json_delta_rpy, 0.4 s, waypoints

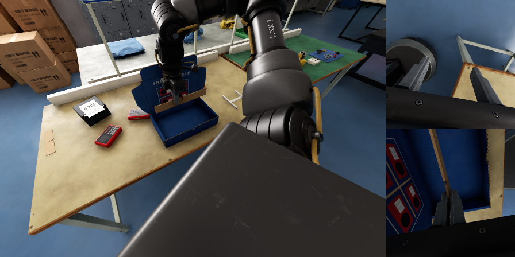R 444 -387 161, 0 0 -100, -93 37 0, 2. L 478 332 173, 0 0 -100, 94 -34 0, 70. Base. Head -52 51. Camera 97 -60 553, 39 -50 -78, -79 -61 0

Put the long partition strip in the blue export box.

{"right": {"position": {"x": -7.0, "y": 1.9, "z": -76.7}, "rotation": {"roll": 0.0, "pitch": -0.5, "yaw": 0.1}, "grip": 0.00}, "left": {"position": {"x": 0.0, "y": 0.2, "z": -0.2}, "rotation": {"roll": -0.2, "pitch": -0.1, "yaw": -0.3}}}
